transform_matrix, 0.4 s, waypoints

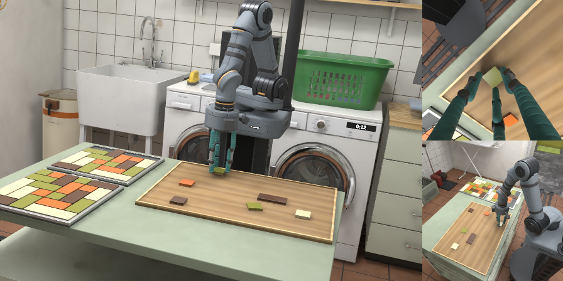R 369 42 34, 0 0 -100, -4 100 0, 48. Camera 1891 456 573, -92 -27 -27, -31 95 9
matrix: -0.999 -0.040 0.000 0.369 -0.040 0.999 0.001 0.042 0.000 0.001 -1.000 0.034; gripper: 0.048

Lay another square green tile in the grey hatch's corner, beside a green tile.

matrix: -0.999 -0.040 -0.001 0.368 -0.040 0.999 0.001 -0.010 0.001 0.001 -1.000 0.060; gripper: 0.038
